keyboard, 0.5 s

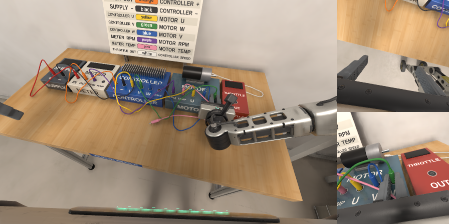R 184 415 368, 21 27 94, 98 0 -22, 11. L -420 268 196, 4 98 19, 98 0 -18, 110. Base. Head 2 54. Camera 484, 0 81 58, 100 0 0

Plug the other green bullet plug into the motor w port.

R> a1 r2 s4 z13
